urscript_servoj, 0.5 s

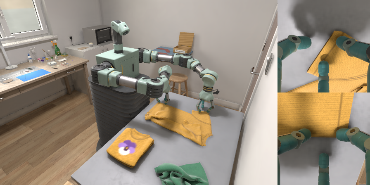R joints 87 -5 -94 106 -128 106 107, 336 112 804, 0 0 -100, -87 50 0, 44, tips 0 -30 147, 26 15 147, -26 15 147. L joints 88 23 -94 65 -121 102 5, 619 168 804, 0 -1 -100, 99 -10 0, 44, tips 0 30 147, 26 -15 146, -26 -15 146. Torso joints 255. Base. Camera 789 -846 1483, -50 71 -50, 82 57 -2
servoj([1.5163, -0.0786, -1.6444, 1.8506, -2.2295, 1.8451, 1.8692]) # right
rq_move(176) # right
set_thumb([0.000, -0.030, 0.147]) # right
set_index([0.026, 0.015, 0.147]) # right
set_middle([-0.026, 0.015, 0.147]) # right
servoj([1.5440, 0.4001, -1.6478, 1.1347, -2.1079, 1.7769, 0.0822]) # left
rq_move(177) # left
set_thumb([0.000, 0.030, 0.147]) # left
set_index([0.026, -0.015, 0.146]) # left
set_middle([-0.026, -0.015, 0.146]) # left
set_torso([0.255])
set_base([0.000, 0.000, 0.0000])

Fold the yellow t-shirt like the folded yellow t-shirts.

servoj([1.4930, -0.0787, -1.6649, 1.8400, -2.2470, 1.8279, 1.8711]) # right
set_middle([-0.027, 0.015, 0.147]) # right
servoj([1.5200, 0.3944, -1.6476, 1.1196, -2.1116, 1.7533, 0.0844]) # left
rq_move(176) # left
set_base([0.000, 0.000, 0.0002])
